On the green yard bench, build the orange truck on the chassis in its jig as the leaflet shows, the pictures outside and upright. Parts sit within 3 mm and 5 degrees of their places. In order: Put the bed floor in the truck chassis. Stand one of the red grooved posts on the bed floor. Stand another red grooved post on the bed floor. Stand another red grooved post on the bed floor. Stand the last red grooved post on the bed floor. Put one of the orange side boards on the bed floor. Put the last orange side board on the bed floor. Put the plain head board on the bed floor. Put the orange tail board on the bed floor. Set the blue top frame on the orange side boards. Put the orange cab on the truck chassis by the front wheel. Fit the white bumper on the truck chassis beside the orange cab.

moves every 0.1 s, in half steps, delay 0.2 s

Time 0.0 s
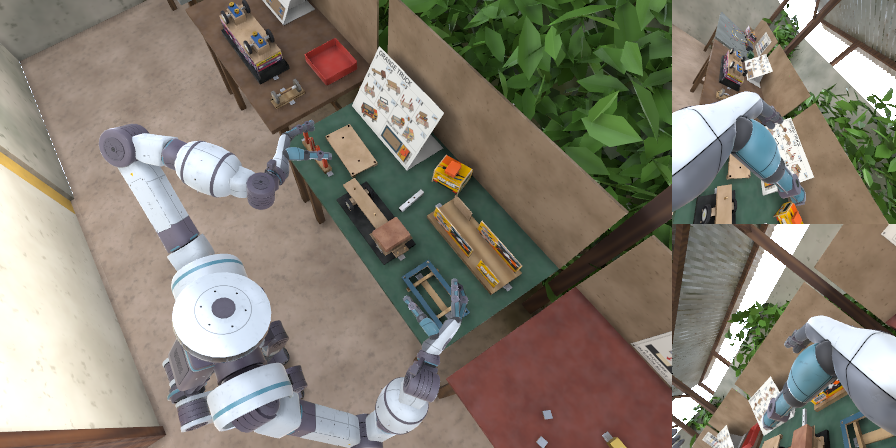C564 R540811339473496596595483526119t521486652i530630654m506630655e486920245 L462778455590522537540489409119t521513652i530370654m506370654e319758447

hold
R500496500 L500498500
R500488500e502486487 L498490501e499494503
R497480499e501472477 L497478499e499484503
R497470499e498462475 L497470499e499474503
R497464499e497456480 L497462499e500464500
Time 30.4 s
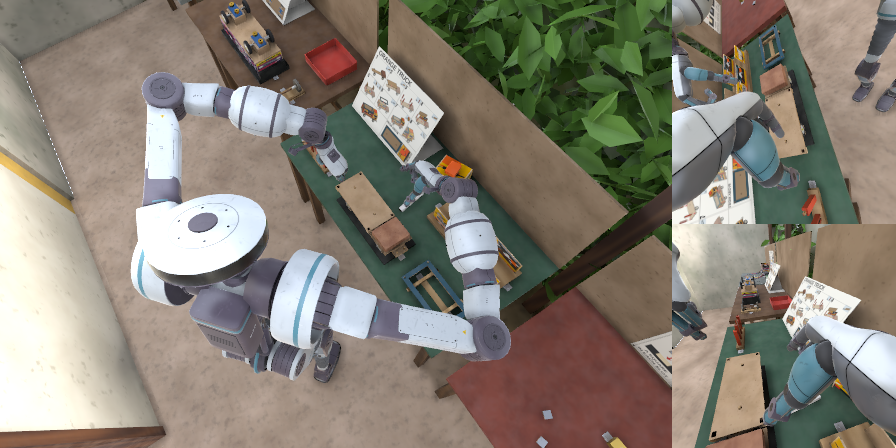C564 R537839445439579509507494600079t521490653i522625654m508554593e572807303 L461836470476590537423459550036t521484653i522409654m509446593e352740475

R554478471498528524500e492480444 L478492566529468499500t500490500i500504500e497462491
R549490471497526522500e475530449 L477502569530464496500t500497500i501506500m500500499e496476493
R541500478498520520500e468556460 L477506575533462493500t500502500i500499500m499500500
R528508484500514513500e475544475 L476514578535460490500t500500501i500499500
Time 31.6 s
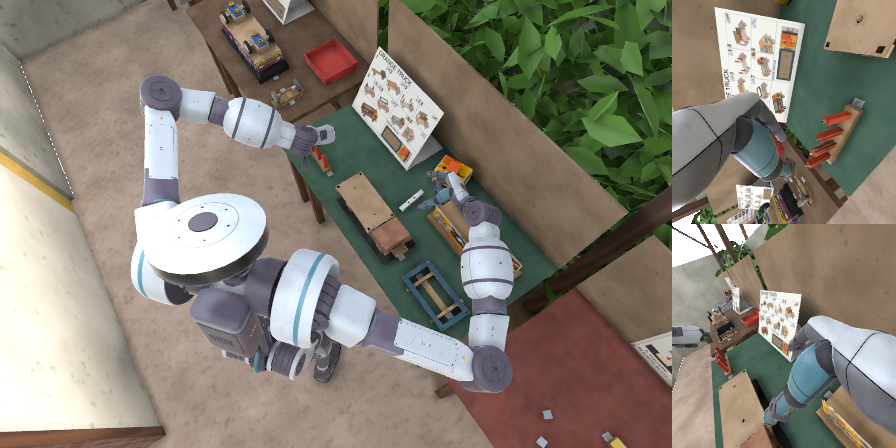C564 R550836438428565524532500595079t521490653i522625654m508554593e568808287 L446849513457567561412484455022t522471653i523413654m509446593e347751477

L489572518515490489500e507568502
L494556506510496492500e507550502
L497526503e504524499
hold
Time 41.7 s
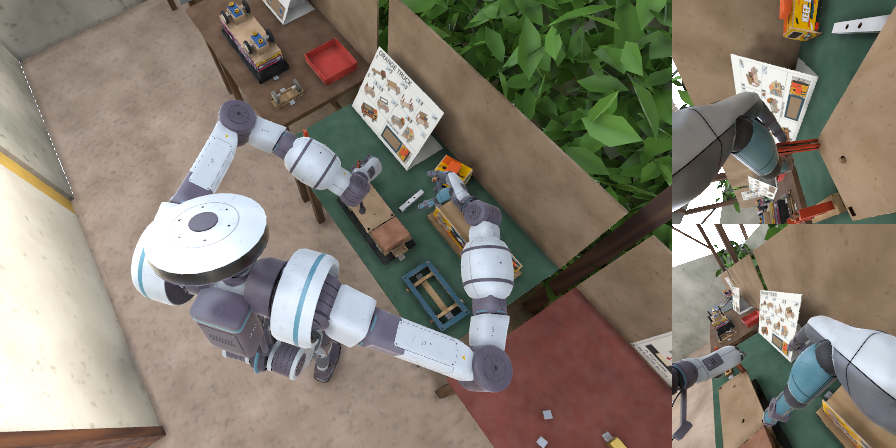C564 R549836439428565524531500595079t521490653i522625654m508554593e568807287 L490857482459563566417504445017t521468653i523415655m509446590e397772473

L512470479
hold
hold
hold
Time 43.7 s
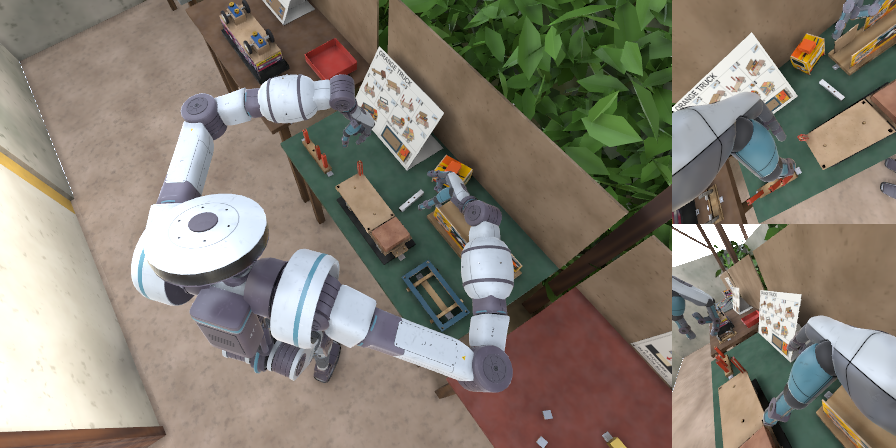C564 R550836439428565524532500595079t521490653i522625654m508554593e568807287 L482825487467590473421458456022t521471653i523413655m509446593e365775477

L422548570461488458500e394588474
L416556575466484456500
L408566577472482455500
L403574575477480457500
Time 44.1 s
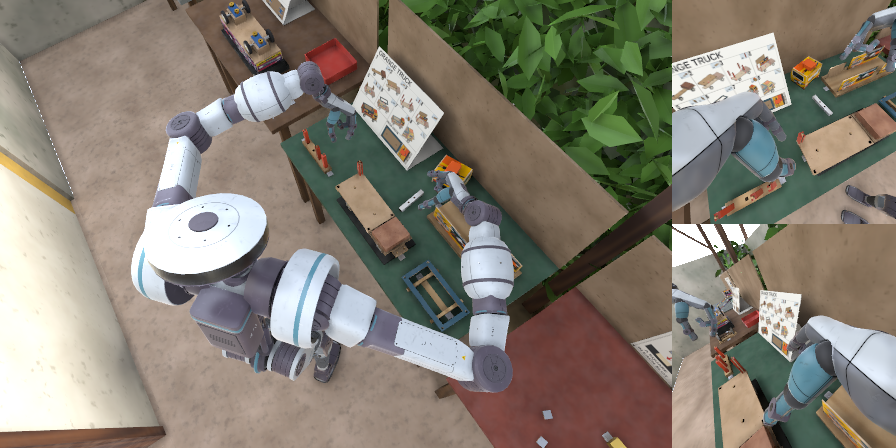C564 R550836439428565524532500595079t521490653i522625654m508554593e568807287 L470833498494584446413469461022t521471653i523413655m509446593e344793473

L402582571483480461500e419582447
L405586564488480466500e434572448
L422590550491484473500e455566454
L442590534494486481500e475558464
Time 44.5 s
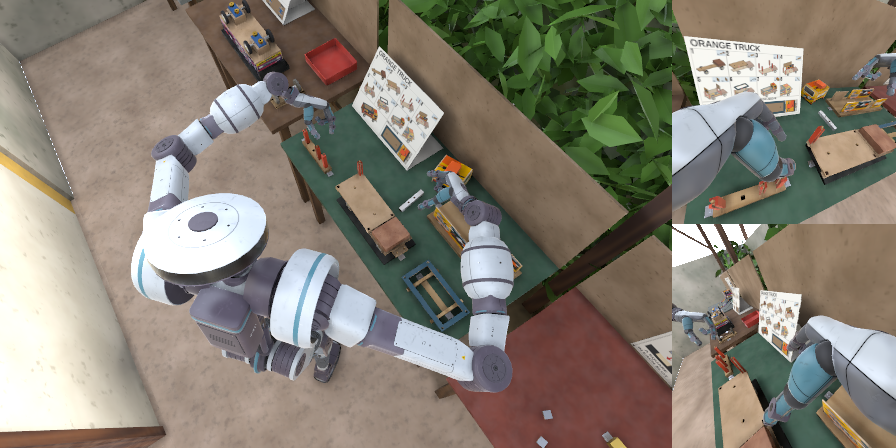C564 R549836439428565524532500595079t521490653i522625654m508554593e568807287 L452846513526572436412489453022t521471653i523413655m509446593e328810463

L463578523498490488500
L475552515499494492500
L487528506
hold
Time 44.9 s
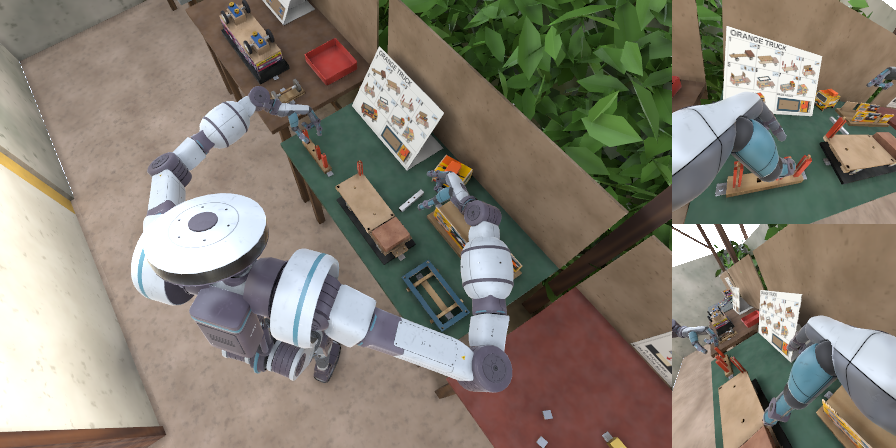C564 R550836439428565524532500595079t521490653i522625654m508554593e568807287 L441862520541566437416499446022t521471653i523413655m509446593e324819457

hold
hold
hold
hold
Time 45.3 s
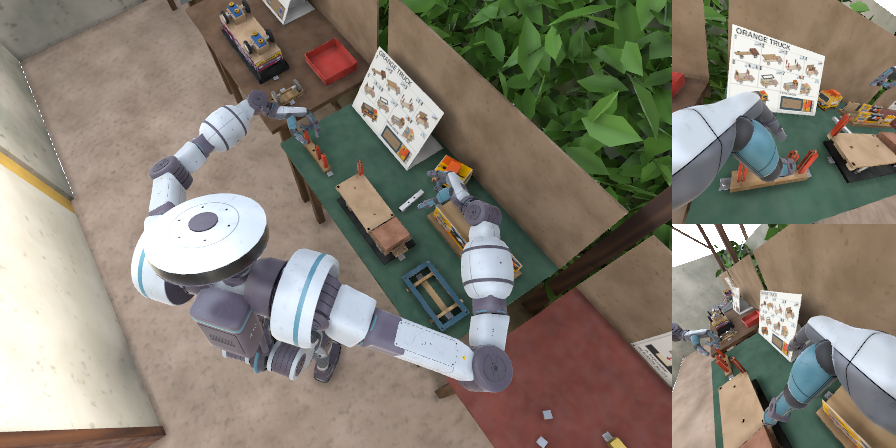C564 R550836439428565524531500595079t521490653i522625654m508554593e568807287 L440864520541565436416500445022t521471653i523413655m509446593e324820456

L505508496
L509518490498502501500t500498500i500502500
L514528485t500495500i500505500
L514528485498502501500
L513530483499504503500m500500499
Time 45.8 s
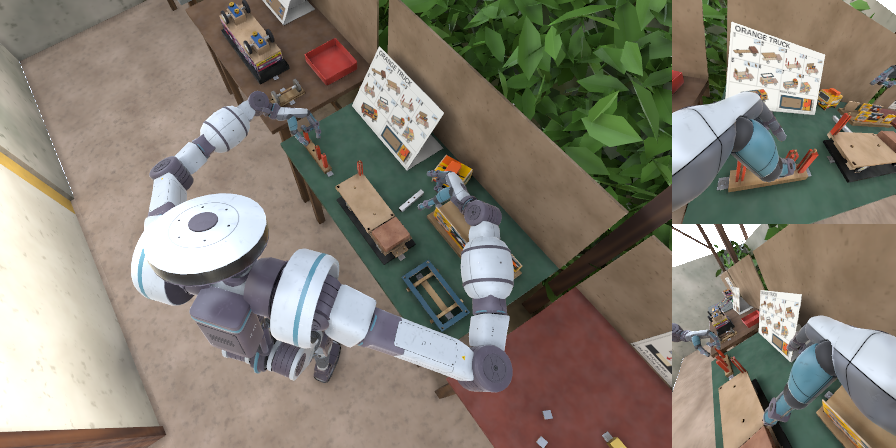C564 R550836439428565524532500595079t521490653i522625654m508554593e568807287 L442867518541565436416499446018t521469653i523415655m509446593e326822456

L513530483t501493498i501508498m500500497
L512528485t500499500i500501500m500499500
L508522487t500497499i500504499m499500500
L504510492t500503501i500497501m500500502
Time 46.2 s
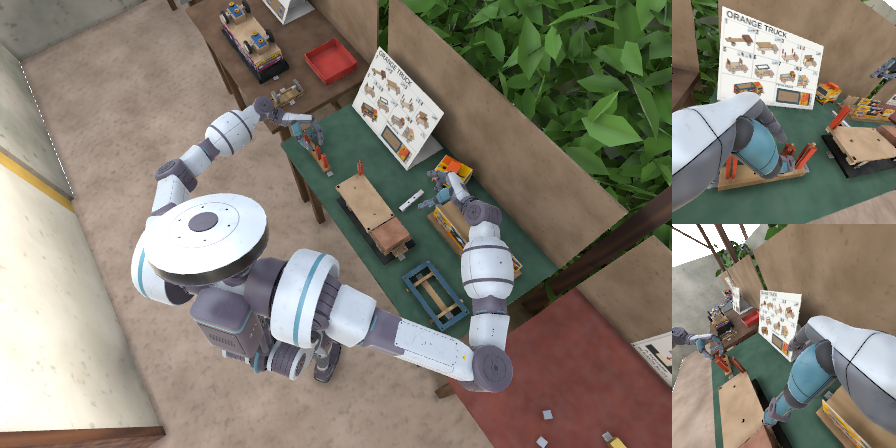C564 R550836439428565524532500595079t521490653i522625654m508554593e568807287 L444873515539565434415498448010t522464652i523421654m509446591e328825455

Lt500502501m500500501
hold
Lt500498500i500503500
Lt500494500i500505500
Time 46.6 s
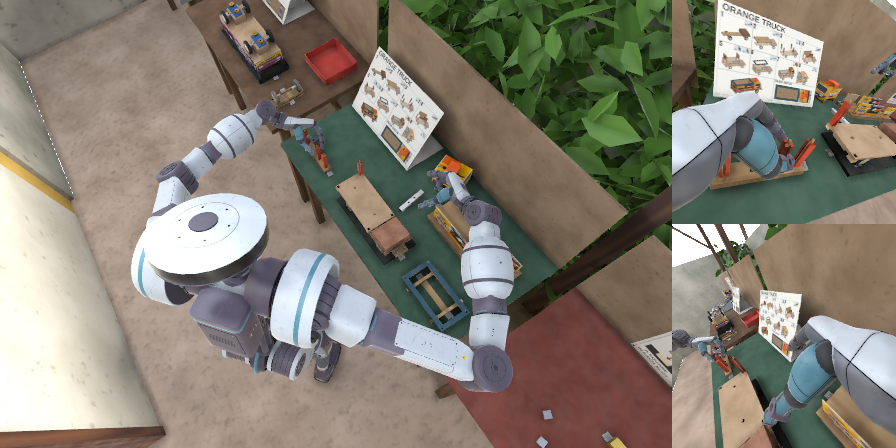C564 R550836439428565524531500595079t521490653i522625654m508554593e568807287 L445875514539565435415498448013t521466653i523419655m509446593e328825454

Li500505500
Lt500496500i501505500
Lt500496500i501505500
Lt500496500i501505500
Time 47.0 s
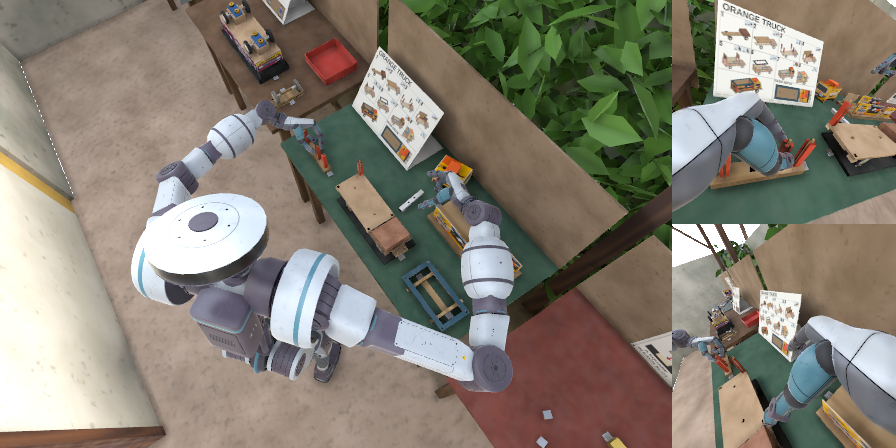C564 R550836439428565524532500595079t521490653i522625654m508554593e568807287 L445875514539565434415498448004t522460653i524425655m509446593e328825454

Lt500498499i500503499
Lt501492497i501509497m500500497
Lt501486495i502514494m500501496
Lt502484495i503515494m500500496
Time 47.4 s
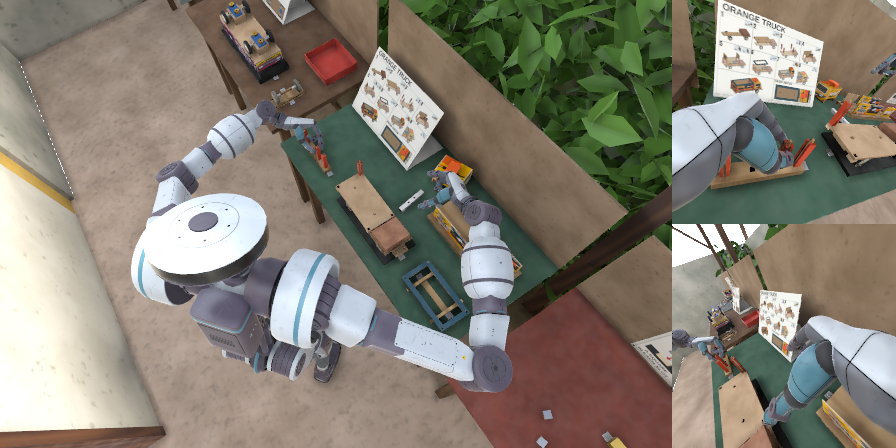C564 R550836439428565524532500595079t521490653i522625654m508554593e568807287 L445875514539565434415498448002t522459653i524427655m509446592e328825455

Lm500500496
Li502515495m500500496
L501494502m500500496
L501482502m500500496e496488506
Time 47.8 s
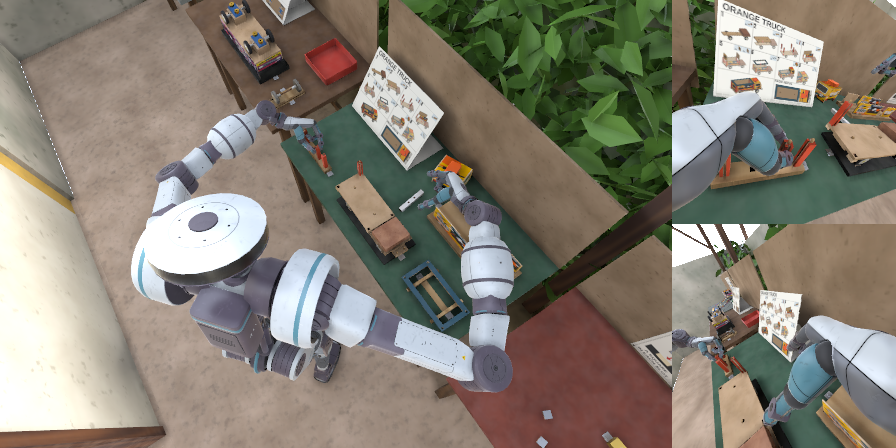C564 R550836439428565524532500595079t521490653i522625654m508554593e568807287 L445875514539565434415498448001t522458653i524428654m509446586e328825454

L500472500e492482507
L500468500m500500496e491484505
L502476499e495492504
L500488500e497496503
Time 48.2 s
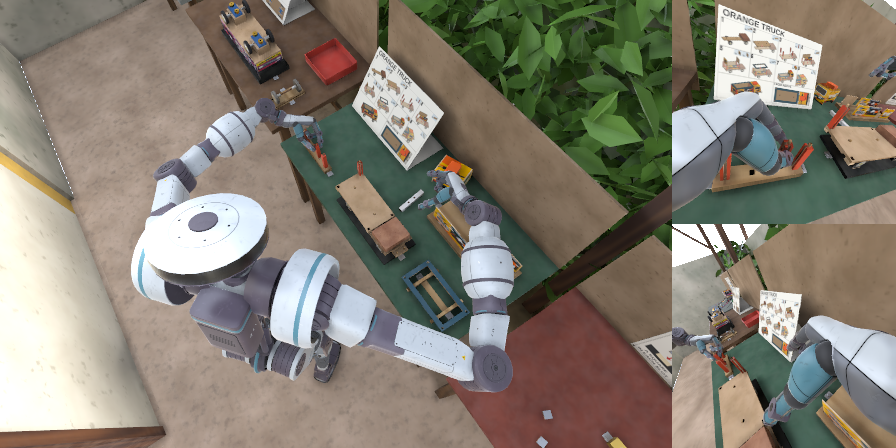C564 R550836439428565524531500595079t521490653i522625654m508554593e568807287 L445870514539565435415498448001t521458653i524428654m509446582e327822456

L500496500m500499498
hold
hold
L500482500
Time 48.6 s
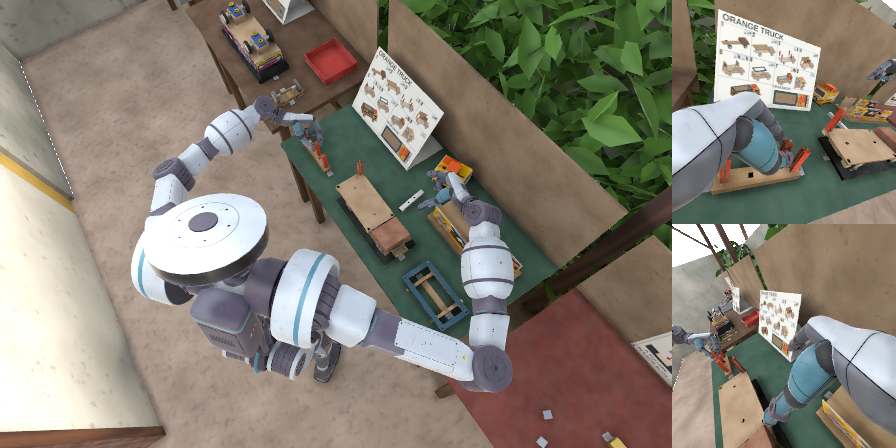C564 R550836439428565524532500595079t521490653i522625654m508554593e568807287 L445868514539565435415498448001t521458653i524428654m509445579e326822456

L500460500
L502434499500498500500
L506418494
L522410478e484464514
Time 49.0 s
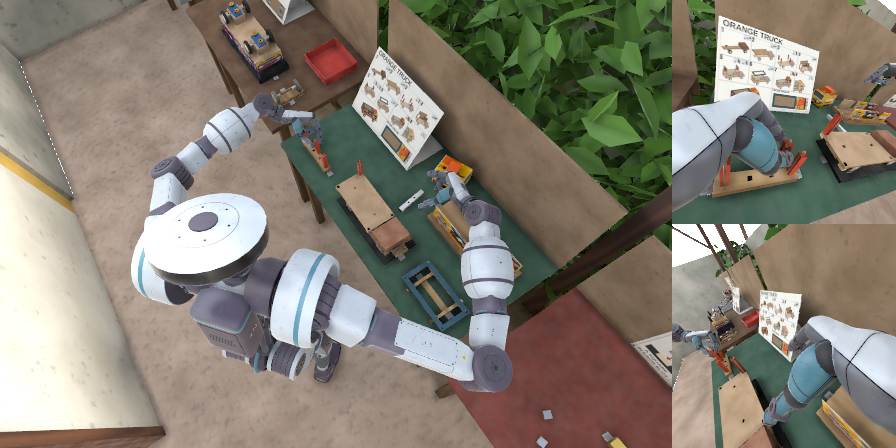C564 R550836439428565524531500595079t521490653i522625654m508554593e568807287 L446859514539565435415498447002t521458653i524428654m509445579e324819457

L541414459498500501500e487466513
L561438437e494480508
L573466423e504496505
L579492414e511508501
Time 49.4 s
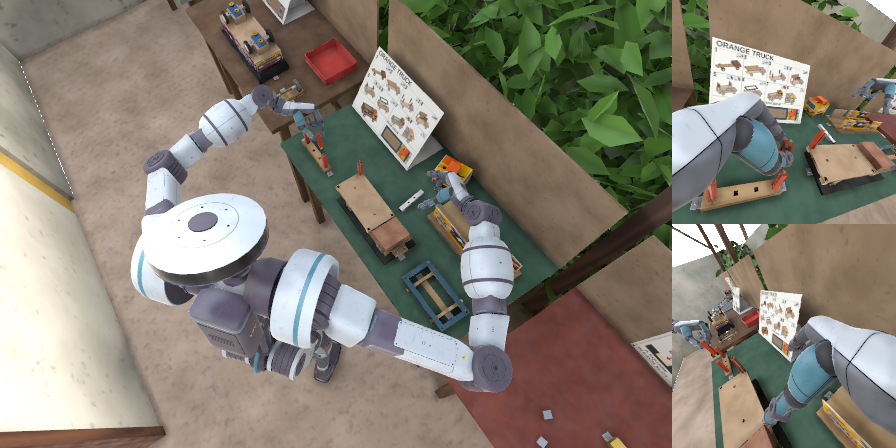C564 R549836439428565524531500595079t521490653i522625654m508554593e568807287 L455844504539565435416497446001t521458653i524428654m509445579e322813459

L581500414499498498500e517510501
L580508412
L578512412498498501500
L580514412
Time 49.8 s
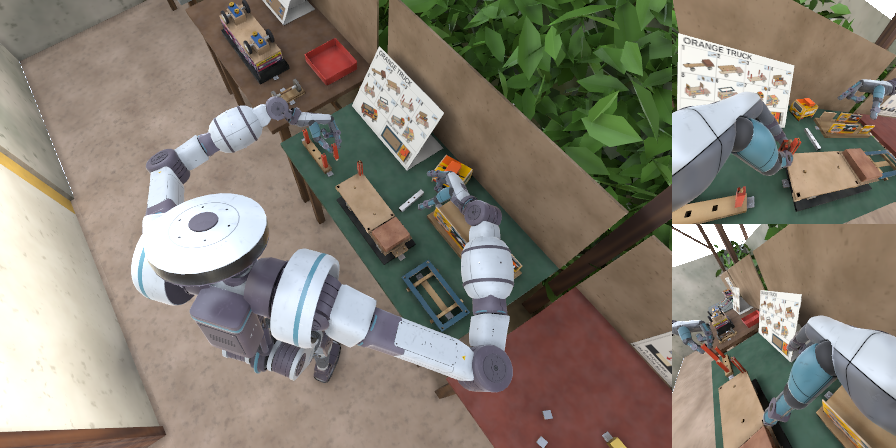C564 R550836439428565524531500595079t521490653i522625654m508554593e568807287 L472844486539565435416497446001t521458653i524428654m509445579e325814460

L581512414
L580512412e542510507
L578514412500498500500e545510508
L578512412e553512507
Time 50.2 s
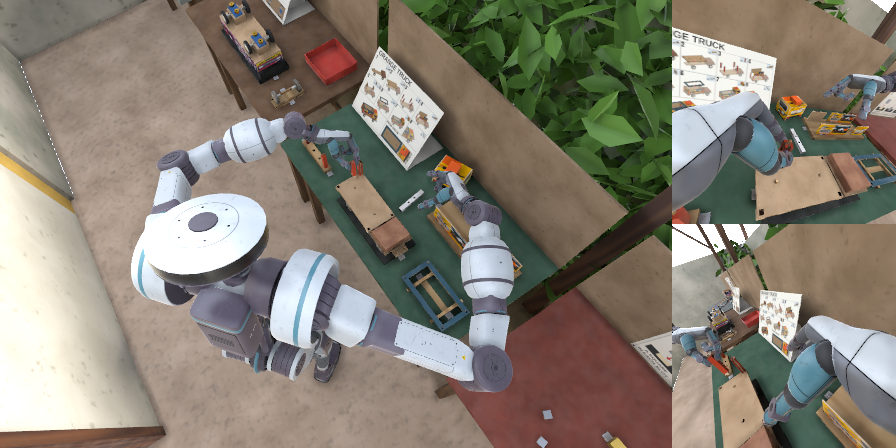C564 R550836439428565524531500595079t521490653i522625654m508554593e568807287 L487847470539565435416496445001t521458653i524428654m509445579e334818461

L578514412e558518504
L579512414500498500500e564518502
L577516415e566524497
L569520422500498500500e563528492
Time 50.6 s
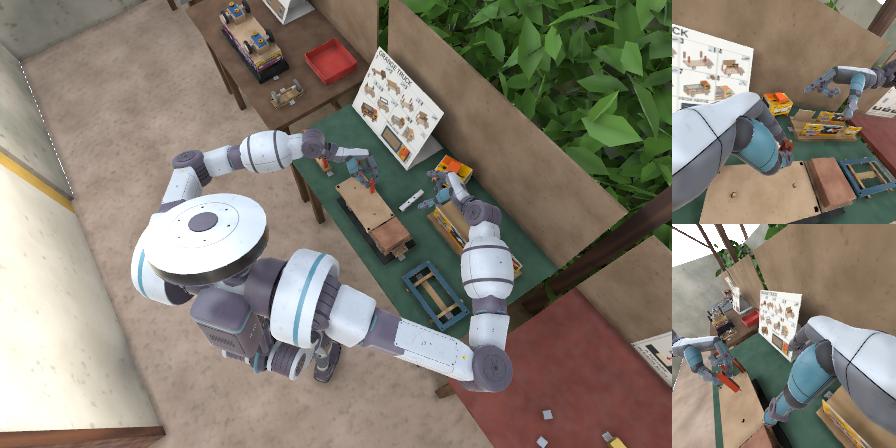C564 R550836439428565524531500595079t521490653i522625654m508554593e568807287 L505851450540565435417495444001t521458653i524428654m509445579e347821462

L559520436e556528490
L542524454500498500500e539524489
L524526471e523520488
L509516489
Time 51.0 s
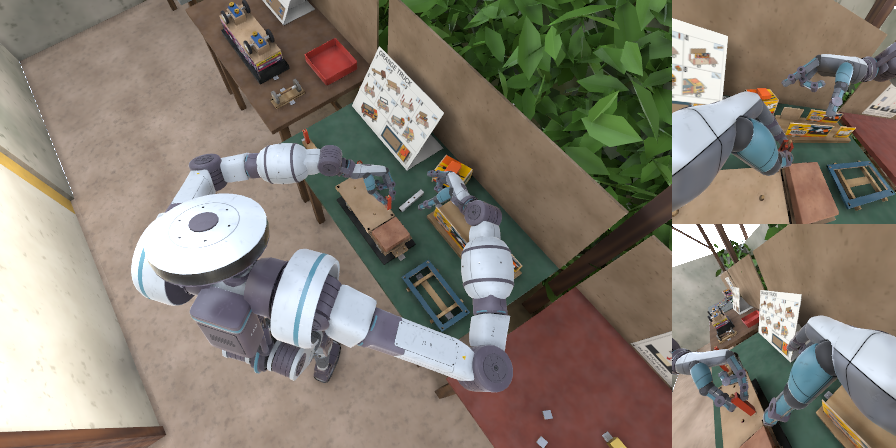C564 R550836439428565524531500595079t521490653i522625654m508554593e568807287 L516855438540565435418495444001t521458653i524428654m509445579e358826460

L503506497
hold
hold
hold
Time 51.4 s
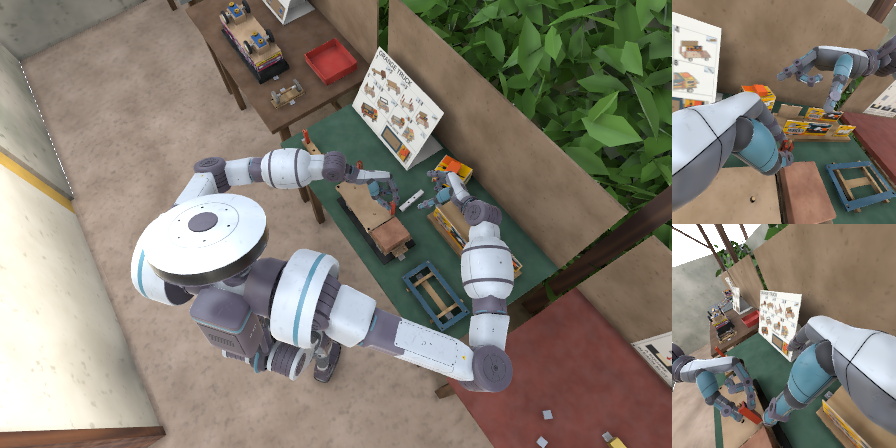C564 R550836439428565524532500595079t521490653i522625654m508554593e568807287 L517857436540565436418495443001t521458653i524428654m509445579e360828459

L501504504500498500500
L503506508501496502500
L502508506
L501510504
L501512502
